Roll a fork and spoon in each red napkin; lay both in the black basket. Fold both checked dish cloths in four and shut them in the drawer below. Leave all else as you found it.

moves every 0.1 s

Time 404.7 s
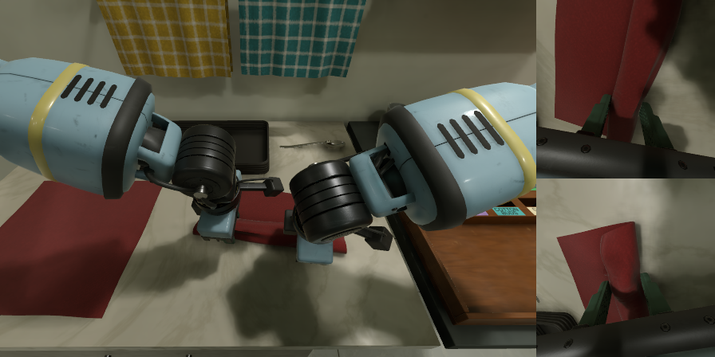C546 R524601312504593537491537408043e592518292 L488603318502598521490521403039e420515290 E500545

R500500500500500500497
L500500500500500500497
R500500500500500500497
L500500500500500500497
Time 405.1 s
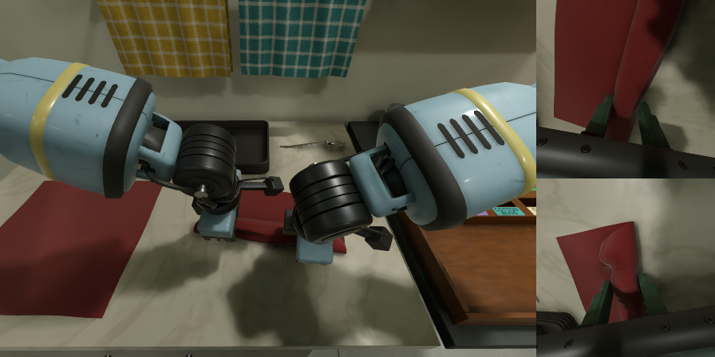C546 R524601312504593537491537408038e592518292 L488603318502598520491521403033e420515290 E500545

R500501501500500500496
L500500500500500500497
hold
hold
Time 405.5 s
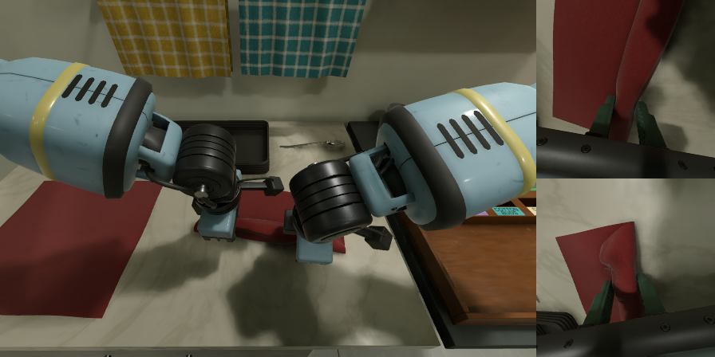C546 R524601312504593537491537408035e592518292 L488603318502598520491521403031e420515290 E500545

hold
hold
hold
hold
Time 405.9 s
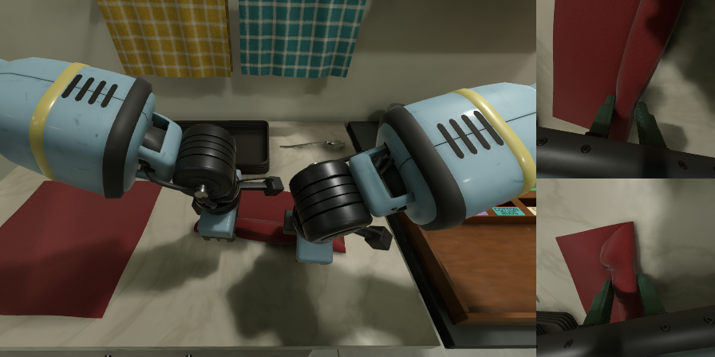C546 R524601312504593537491537408035e592518292 L488603318502598520491521403031e420515290 E500545

hold
R500501500500500500496 L500501501500500500496
hold
R500501501500500500497 L500501501500500500497
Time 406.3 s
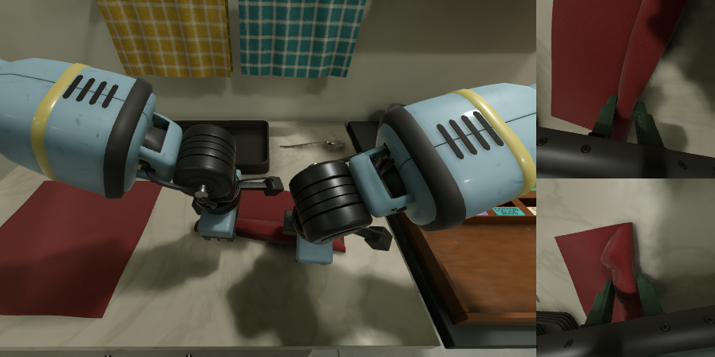C546 R524602312504593537491537408030e592518292 L488603318502598520491521403024e420515291 E500545

L500501501
R500502501500500500497 L500501501500500500497
R500502501 L500501501
R500501501500500500497 L499501501500500500497
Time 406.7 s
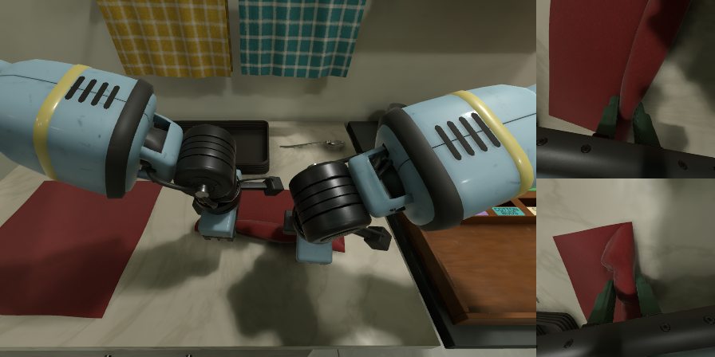C546 R524602313504593537491538408026e592519292 L488604318502598520491521403018e420515291 E500545

R500501501 L499501501
R500501501500500500497 L500501501500500500497
hold
R500500500500500500497 L500500500500500500497
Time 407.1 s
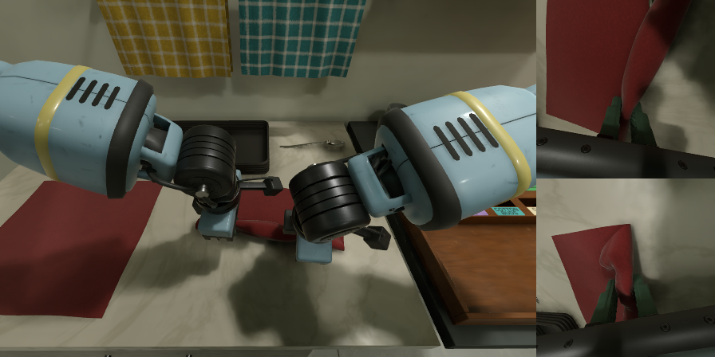C546 R524602313504593537491538408021e592519292 L488604319502598520491520403012e420515291 E500545

hold
R500500500500500500497 L500500500500500500497
hold
R500500500500500500497 L500500500500500500497
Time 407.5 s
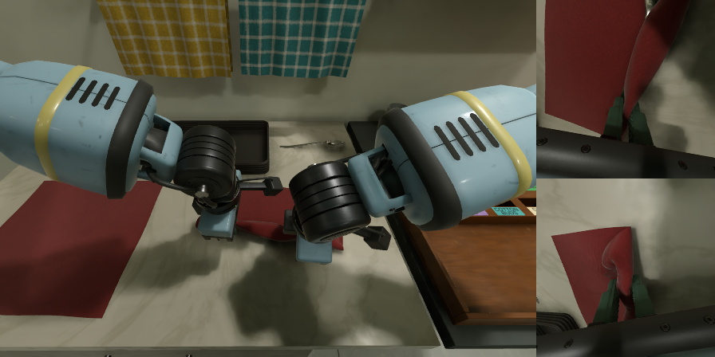C546 R524602313504593537491538408017e592519292 L488604319502598520491521403009e420515291 E500545

hold
R500501500500500500497
hold
R500501500500500500497
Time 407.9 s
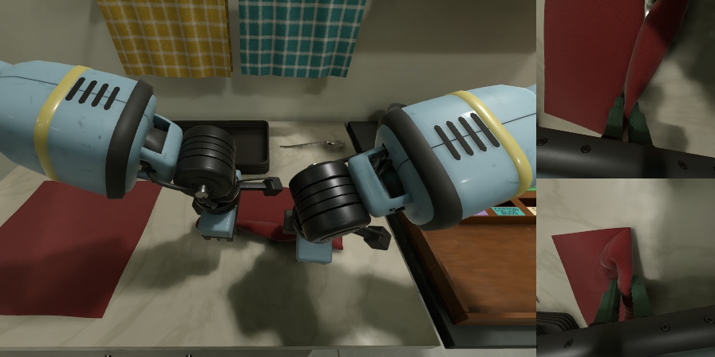C546 R524602313504593537491538408017e592519292 L488604319502598521491521403008e420515291 E500545

hold
hold
hold
hold
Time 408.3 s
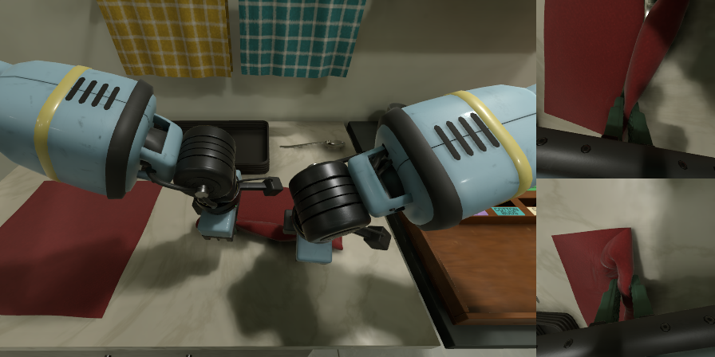C546 R524602313504593537491538408016e592519292 L488604319502598521491521403008e420515291 E500545

hold
hold
hold
hold
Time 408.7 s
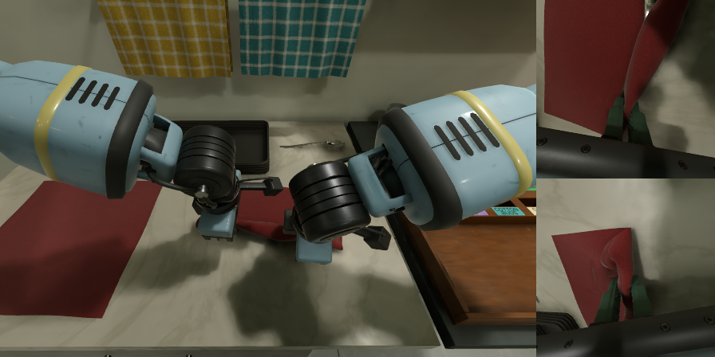C546 R524602313504593537491538408016e592519292 L488604319502598521491521403008e420515291 E500545

hold
hold
hold
hold
